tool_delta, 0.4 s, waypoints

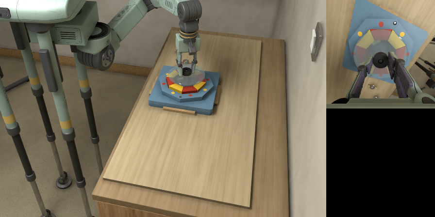R 90 788 1160, 0 100 0, -99 0 -16, 38. Base. Camera 1771, 0 65 76, 100 0 0

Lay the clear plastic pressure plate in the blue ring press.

R500500519500500500491 B500500500
